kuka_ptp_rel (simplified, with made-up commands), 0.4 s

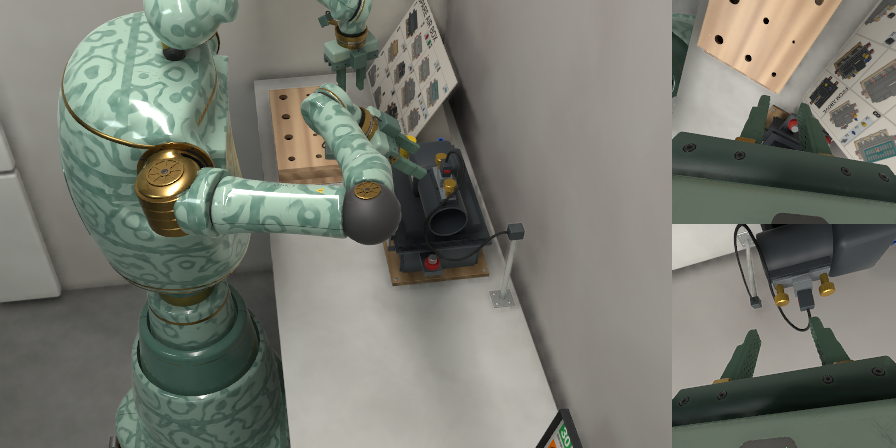R joints 103 23 -96 128 83 -117 141, 469 -46 335, 77 4 -63, -5 100 0, 59. L joints 93 74 -93 122 119 -104 14, 384 336 222, 0 0 -100, 92 39 0, 34. Torso joints 362. Base. Camera 245 -1229 1397, 4 70 -72, 100 -7 -1

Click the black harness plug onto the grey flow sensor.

R: PTP_REL {A1 0.30, A2 0.24, A3 0.04, A4 0.51, A5 0.42, A6 -0.22, A7 0.32}
L: PTP_REL {A1 0.03, A2 0.00, A3 0.00, A4 0.08, A5 0.01, A6 -0.03, A7 0.09}
